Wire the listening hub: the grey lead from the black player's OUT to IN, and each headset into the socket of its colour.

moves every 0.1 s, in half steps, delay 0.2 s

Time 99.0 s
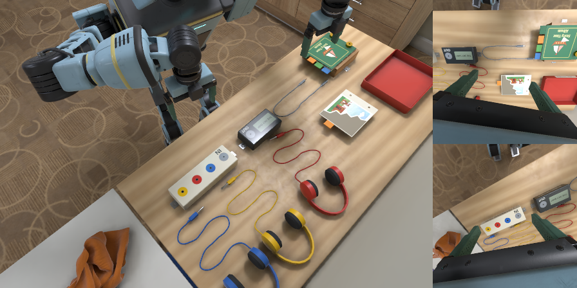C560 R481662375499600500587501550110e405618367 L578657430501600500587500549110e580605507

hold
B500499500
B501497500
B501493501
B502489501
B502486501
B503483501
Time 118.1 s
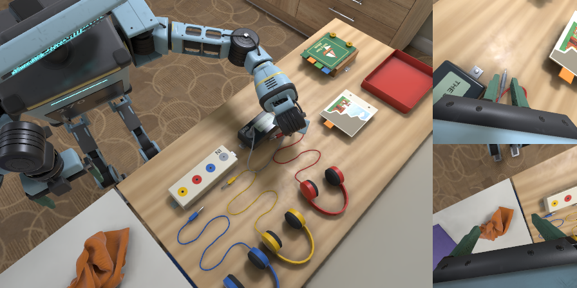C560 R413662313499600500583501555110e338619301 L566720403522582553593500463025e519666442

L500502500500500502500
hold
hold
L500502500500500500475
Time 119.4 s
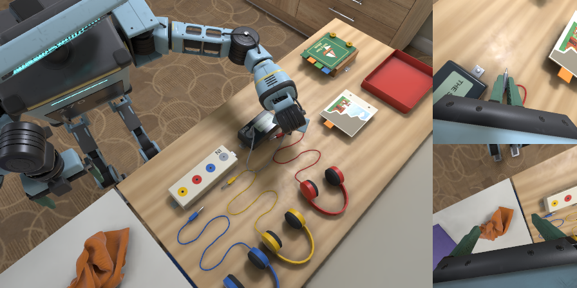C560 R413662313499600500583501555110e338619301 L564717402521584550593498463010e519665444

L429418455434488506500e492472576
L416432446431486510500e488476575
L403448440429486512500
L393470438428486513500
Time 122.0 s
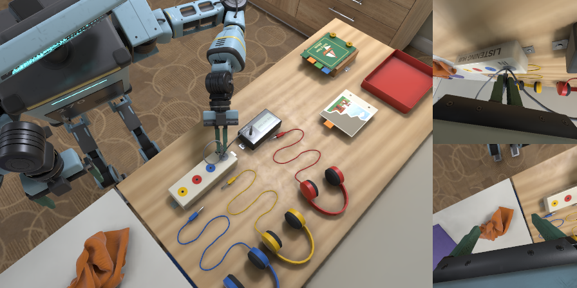C560 R413662313499600500583501555110e338618301 L503706365505564423600500506010e511657483

L518500481
L512500490
L498500502
L490498510
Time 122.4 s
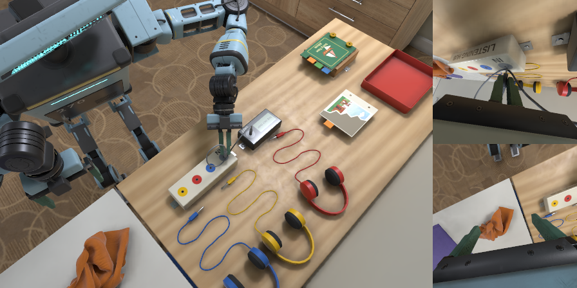C560 R413662313499600500583501555110e338618301 L507706362504564423600500505010e512659480

L490498510
L493500507
hold
hold
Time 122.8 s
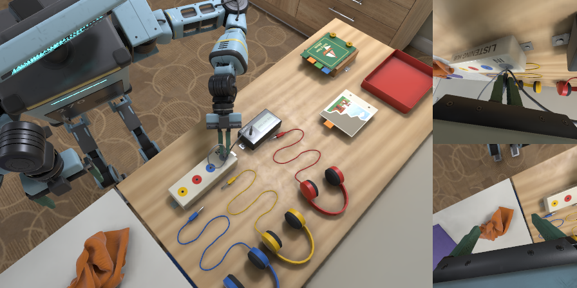C560 R413662313499600500583501555110e338618301 L506706363505563423600499506010e512658481

hold
L498498502500500498500
L495498503
L495498503500500498500
L497500504
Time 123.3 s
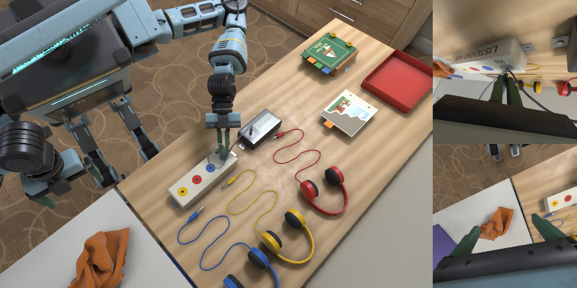C560 R413662313499600500583501555110e338618301 L505706363505564423600499506010e512658481

L500504502
L500510500
L500512500
L500516500502500500500
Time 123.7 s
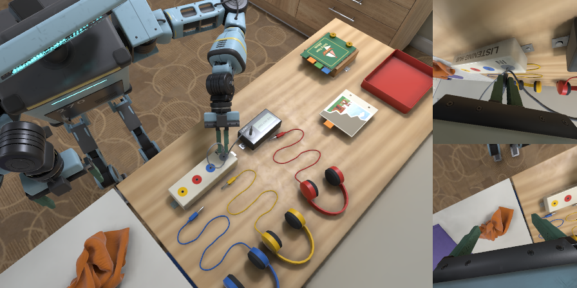C560 R413662313499600500583501555110e338618301 L504706364505564423600498506010e512658481

L500520500
L500526500
L500530500
L500536500
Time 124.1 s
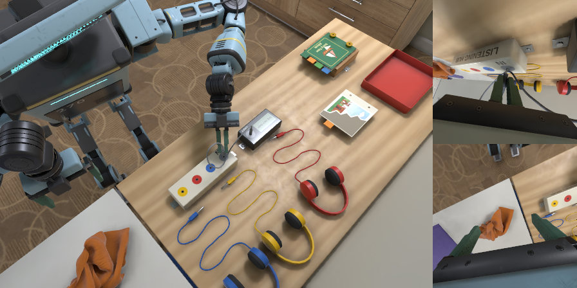C560 R413662314499600500583501555110e338618301 L504706364506562422600498506010e512658481

L502502498500500500500
hold
hold
hold
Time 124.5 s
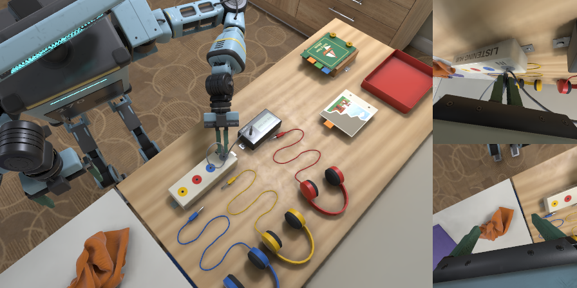C560 R413662313499600500584501555110e338619301 L504706364506561421600497505010e511658482

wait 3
L500502500
L500504502
L500506502
L500508502
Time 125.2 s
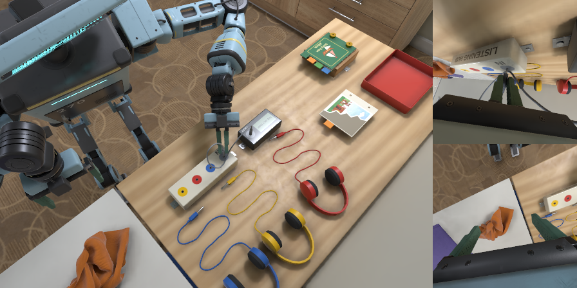C560 R413662313499600500583501555110e338618301 L505706364506561421600497505010e511658482

hold
hold
hold
hold
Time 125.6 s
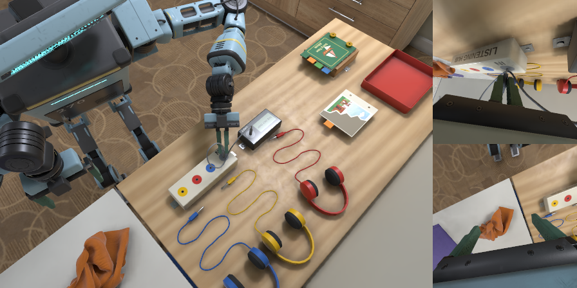C560 R413662313499600500583501555110e338618301 L505706364506561421600497505010e511658482

L500508500
L498508502
hold
L499504504
L500504502
L500506502
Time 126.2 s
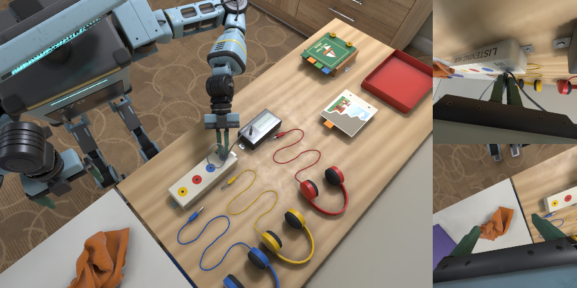C560 R413662313499600500583501555110e338618301 L505707363506561421600497506010e512658481

L500508502500500500500
L500510500
L500510500500500502500
L500508500
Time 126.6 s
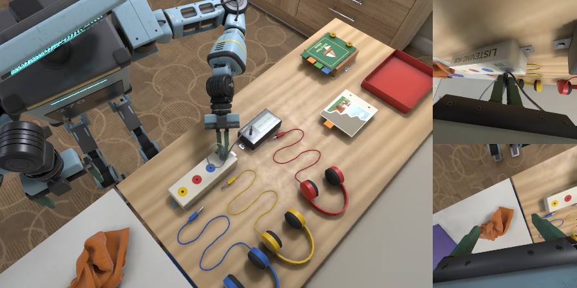C560 R413662313499600500583501555110e338618301 L505708363506560420600497505010e512658481

L500510500
L500514500500500500500
L500516500
L500518500
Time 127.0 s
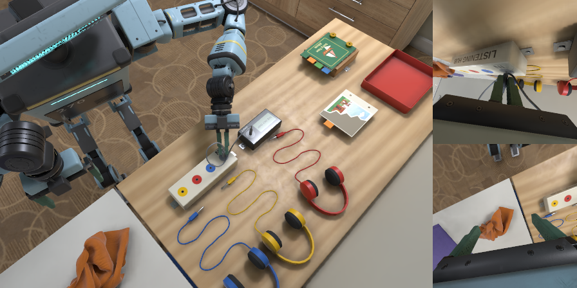C560 R413662313499600500583501555110e338618301 L505708363506559420600497505010e511659482

L500520498
L500520500502500502500
L500516500
L500518500
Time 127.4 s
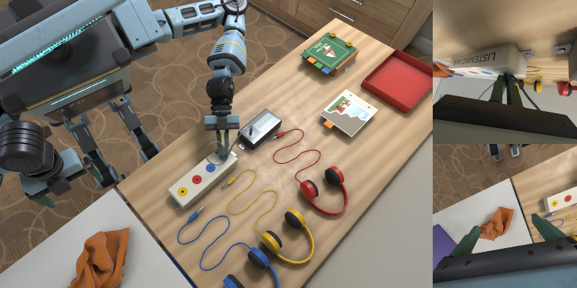C560 R413662313499600500583501555110e338618301 L505710363506559419600497505010e511659482

L500520498502500500500
L500522498
L502524500502500502500
hold
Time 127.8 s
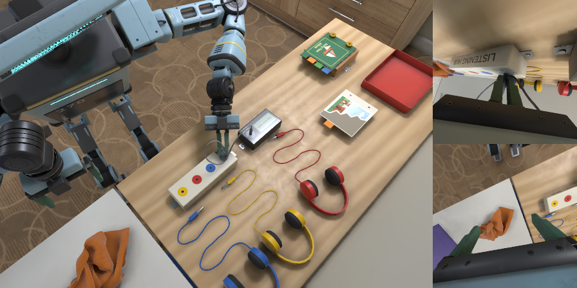C560 R413662314499600500583501555110e338618301 L505710364506557418600497505010e511659482

L502524500504498503500
hold
L502502498500500500500
hold
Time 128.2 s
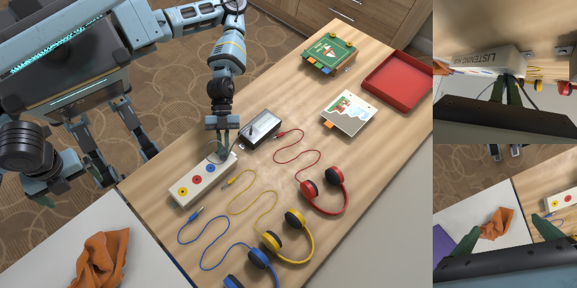C560 R413662313499600500583501555110e338618301 L505710364506556417600497505010e511659482

hold
hold
hold
L502500498
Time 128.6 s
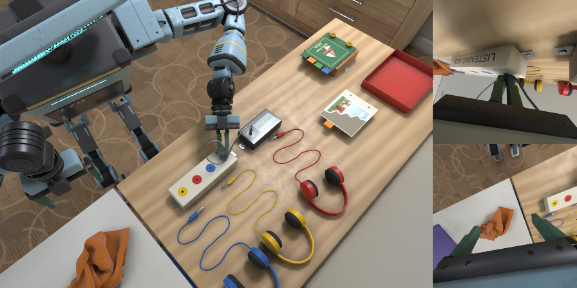C560 R413662313499600500584501555110e338618301 L505710364506556417600498505010e511659482

L502496498
hold
hold
R524516500505514497460 L502496498500500500515
R551534501512530492460
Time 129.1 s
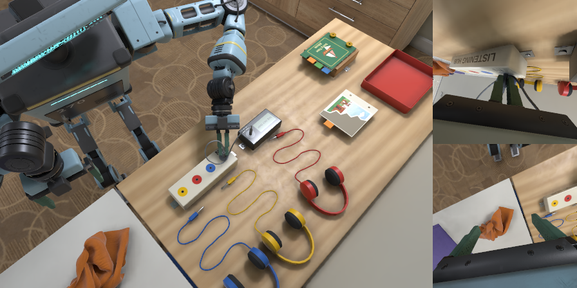C560 R413662313499600500583501555110e338618301 L505710363506556417600498505010e511659482

R575550503516544489460
R591558504521554485460
R599564504525560486460e553536497
R603568502528562489461 L499498504
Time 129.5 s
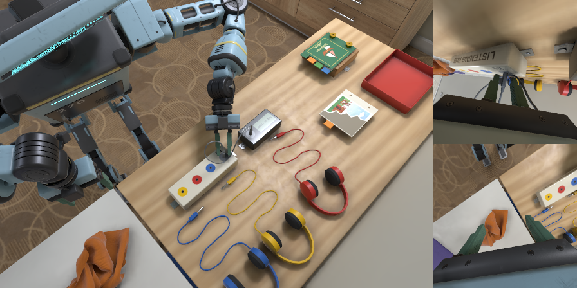C560 R423668314505600507592493537079e344622300 L505709363506556418600498505025e511659482

R605568503530562491500 L499484516
R607568503532562492500 L500466533
R607566503536560492500 L506444546504498501500
R603566504538558495500 L515428552510494500500
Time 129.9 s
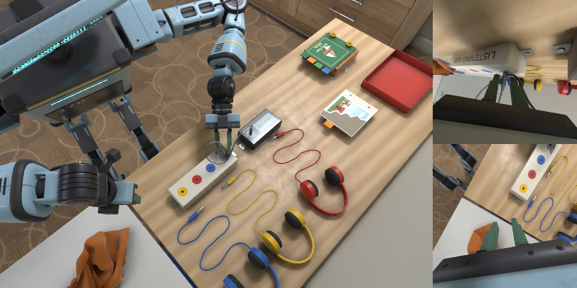C560 R444682314518596521598483491025e357631300 L505708365506556418600498505025e510657484

R597562503535552498500 L533422541522490502500
R589556502535548500500 L548426527530488505500
R573554501528538501500 L553430520533486508500
R553552499520528500500 L550436517531484508500
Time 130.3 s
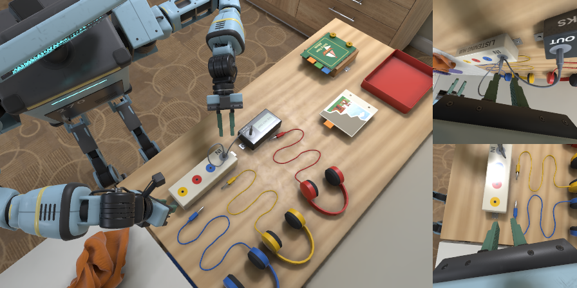C560 R466696315533588535585489448025e371645303 L509693375509563423600498510025e505648493

R531540499512516500500 L540446513526486505500
R510526500504506499500 L531460510520490502500
R502512500 L519476507512494500500
L508492503506496501500
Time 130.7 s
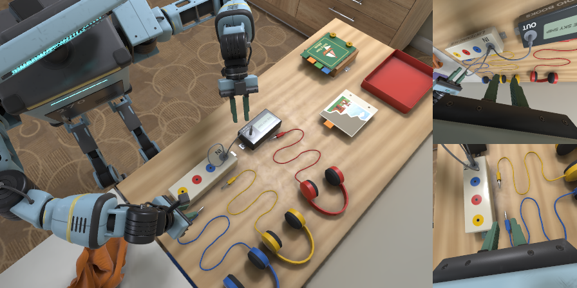C560 R478707315540582541571500430025e381655309 L519679379512578439598500519025e508650487

hold
hold
hold
R500516502
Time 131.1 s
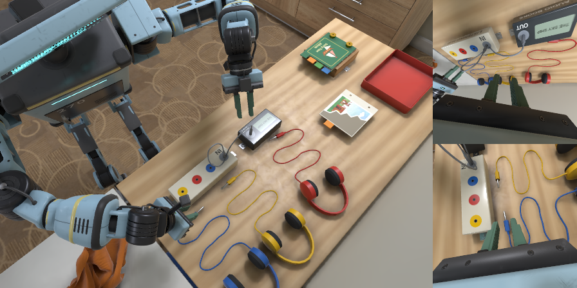C560 R478708315540582541571500430025e381656309 L521676380513582444597500523025e510652484

R500534502
R500546502
R500544502
R500540502e505516505
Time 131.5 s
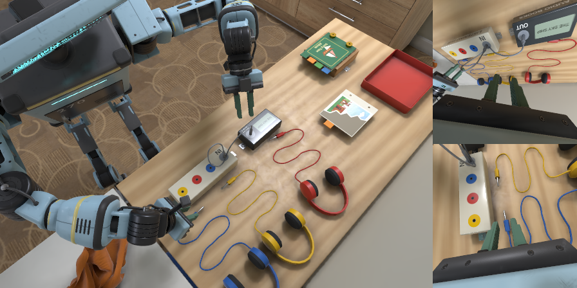C560 R478712316540582541571500430025e381658309 L521676380513582444597500523025e510652484

R500534500
R500524498
R500518500
hold
